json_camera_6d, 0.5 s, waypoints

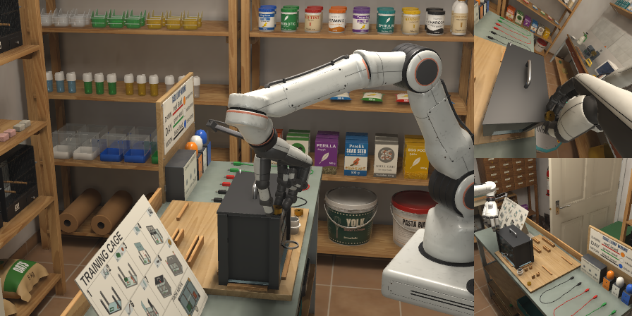R 92 109 1675, 0 95 32, 64 -25 73, 28, tips 21 41 177, 33 91 178, 9 91 178, -15 61 80, -31 59 72. Base. Camera 889, -1 -95 -32
{"arm": {"position": [0.092, 0.109, 1.675], "rotation": [-0.769, -0.205, 0.605, 0.639, -0.252, 0.727], "gripper": 0.028, "thumb": [0.021, 0.041, 0.177], "index": [0.033, 0.091, 0.178], "middle": [0.009, 0.091, 0.178], "ring": [-0.015, 0.061, 0.080], "little": [-0.031, 0.059, 0.072]}, "base": [0.000, 0.000, 0.000]}

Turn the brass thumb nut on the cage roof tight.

{"arm": {"position": [0.093, 0.106, 1.673], "rotation": [-0.991, 0.049, -0.127, -0.136, -0.317, 0.939], "gripper": 0.029, "thumb": [0.021, 0.041, 0.177], "index": [0.033, 0.092, 0.178], "middle": [0.009, 0.091, 0.178], "ring": [-0.014, 0.058, 0.091], "little": [-0.031, 0.057, 0.081]}, "base": [0.000, 0.000, 0.000]}
